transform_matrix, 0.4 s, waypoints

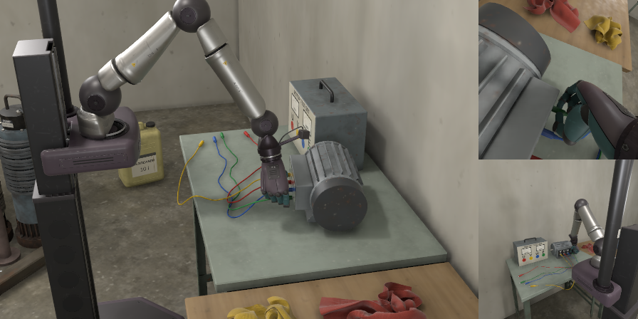R 547 -196 62, 29 32 -90, -17 -91 -38, 0, tips 14 36 105, 19 55 108, 6 45 62, -11 43 56, -22 42 51. Base. Camera 141 -1697 1010, 16 87 -46, 98 -19 -2
matrix: 0.943 -0.167 0.288 0.547 -0.261 -0.909 0.325 -0.196 0.208 -0.381 -0.901 0.062; gripper: 0.000; thumb: 0.014 0.036 0.105; index: 0.019 0.055 0.108; middle: 0.006 0.045 0.062; ring: -0.011 0.043 0.056; little: -0.022 0.042 0.051
base: 0.000 0.000 0.000

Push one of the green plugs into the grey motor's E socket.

matrix: 0.943 -0.161 0.292 0.557 -0.256 -0.911 0.325 -0.197 0.214 -0.381 -0.900 0.060; thumb: 0.021 0.060 0.089; index: 0.025 0.030 0.087; ring: -0.011 0.044 0.056; little: -0.022 0.042 0.050
